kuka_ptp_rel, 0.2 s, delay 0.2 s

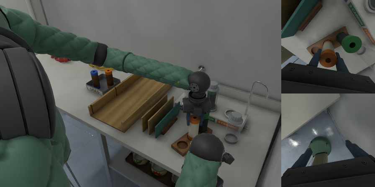R joints -10 27 -8 133 28 -115 27, 455 -295 131, 0 0 -100, 0 -100 0, 110. L joints 54 23 -78 96 -124 90 122, 699 -42 116, 0 0 -100, 79 -62 0, 44. Torso joints 944. Base. Camera 113 -533 804, 44 69 -58, 82 -57 -6

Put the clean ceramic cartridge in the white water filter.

L: PTP_REL {A1 1.64, A2 -0.03, A3 2.40, A4 1.74, A5 1.87, A6 3.42, A7 4.84}
L: GRIP(33.3)
